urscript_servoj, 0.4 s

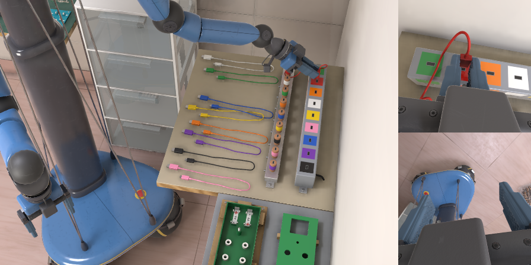R joints 7 4 112 0 -115 -7, 441 -261 221, 0 0 -100, 0 -100 0, 94. L joints 62 15 58 44 -27 -54, 419 704 104, 63 52 -57, 64 -77 0, 15. Torso joints 818. Base. Camera 1222 -356 1387, -51 37 -78, 62 79 -3
servoj([0.1261, 0.0641, 1.9498, 0.0000, -2.0097, -0.1258]) # right
rq_move(0) # right
servoj([1.0799, 0.2566, 1.0177, 0.7601, -0.4657, -0.9362]) # left
rq_move(215) # left
set_torso([0.818])
set_base([0.000, 0.000, 0.0000])

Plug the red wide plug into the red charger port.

servoj([1.0799, 0.2765, 0.9492, 0.8328, -0.4326, -1.0164]) # left
rq_move(254) # left
